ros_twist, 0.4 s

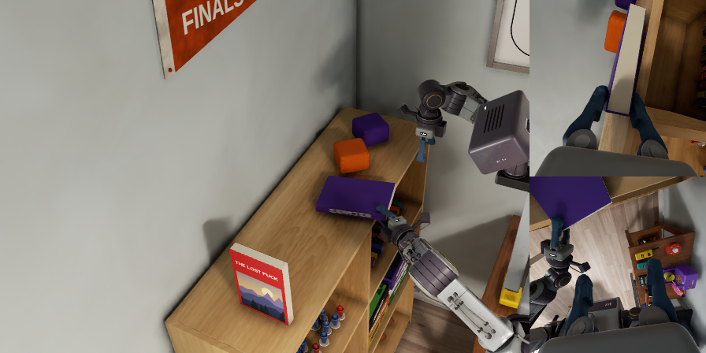R 417 -230 198, 0 0 -100, 0 -100 0, 72. L 491 -103 26, 82 -57 -3, -3 1 -100, 25. Base. Camera 70 1048 1189, 45 -63 -63, -85 -51 -10

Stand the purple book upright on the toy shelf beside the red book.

right_twist: {linear: {x: 0.000, y: 0.000, z: 0.000}, angular: {x: 0.00, y: 0.00, z: 0.00}}
right_gripper: {position: 0.072}
left_twist: {linear: {x: 0.006, y: 0.000, z: 0.158}, angular: {x: -0.11, y: 0.36, z: 0.36}}
left_gripper: {position: 0.000}
cmd_vel: {linear: {x: 0.000, y: 0.000}, angular: {z: 0.000}}
